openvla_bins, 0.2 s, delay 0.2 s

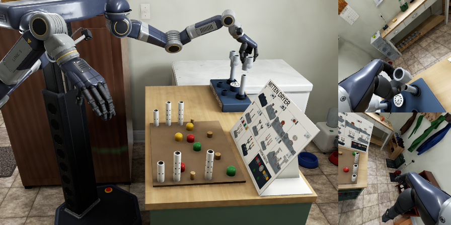R -204 -14 827, -1 88 48, 86 26 -45, 96, tips 15 -12 123, 21 106 124, 4 106 125, -13 107 122, -28 104 102. L 391 -260 1517, -1 88 48, -100 3 -8, 24, tips 15 -27 124, 23 -66 125, 6 -66 125, -10 -43 56, -22 -42 51. Base. Camera 756, 1 -88 -48

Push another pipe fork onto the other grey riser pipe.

128 128 128 128 128 128 255 128 128 128 128 128 128 128 128 128 128 128 128 128 128 128 127 137 132 128 130 129 26 128 128 128 128 128 128 128 128 128 128 128 128 128 128 128 128 128 128
